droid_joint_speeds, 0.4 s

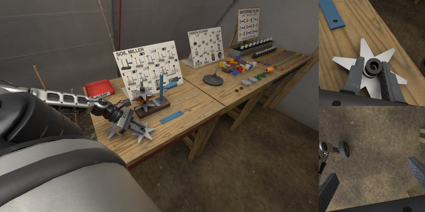R joints 106 15 72 109 71 98 52, 160 -553 1091, 0 0 -100, 0 -100 0, 110. L joints 103 109 -143 113 -45 32 -93, 297 345 833, 46 -61 -64, -80 -60 -1, 25. Torso joints 420. Base. Head 42 43. Camera 102 56 1298, 54 50 -68, 68 -74 0

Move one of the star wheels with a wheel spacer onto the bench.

[0.00, 0.00, 0.00, 0.00, 0.00, 0.00, 0.00, 0.00, 0.00, -0.02, -0.02, -0.01, 0.04, -0.01, -0.04, 1.00, -0.001, 0.000, 0.000, 0.000, 0.00, 0.00]
